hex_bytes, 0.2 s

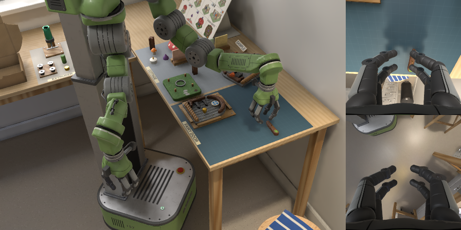R -239 1026 806, 0 100 0, 81 0 -58, 29, tips 18 -22 146, 18 23 147, -18 23 146, -18 -23 146. L 286 1094 1178, -1 100 1, 91 1 42, 26, tips 19 21 147, 18 -21 147, -18 -21 147, -18 22 147. Base. Camera 1915, -5 67 74, 100 7 0

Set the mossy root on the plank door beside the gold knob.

800800800800800800C4280080080080080080080080080080080080070D9018607FF8058C2CA1800800800800800800800800800800800800800800800
